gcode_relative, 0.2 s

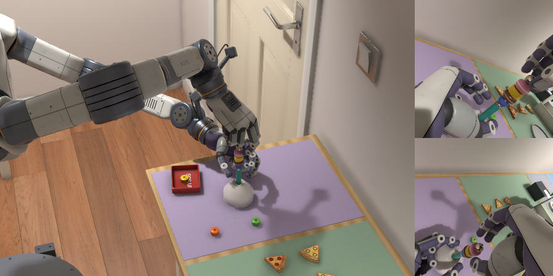R 598 -267 970, 0 0 -100, 57 -82 0, 32, tips 15 23 124, 24 70 125, 6 70 125, -10 41 64, -22 40 58. L 603 -258 877, -20 -96 -21, -98 20 -1, 32, tips 15 -24 124, 23 -70 125, 6 -70 125, -10 -40 65, -22 -40 58. Camera 179 -1392 1973, 23 74 -63, 95 -30 -1

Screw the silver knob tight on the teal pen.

T1 G91 G1 X-4.2 Y0.5 Z23.7 A0.0 B0.0 C6.0 S31.8
T1 M100 (ring) 0.0 -0.3 1.3
T2 G91 G1 X3.8 Y18.9 Z5.2 A0.0 B0.0 C0.0 S31.6
T2 M100 (ring) -0.1 -0.1 1.0
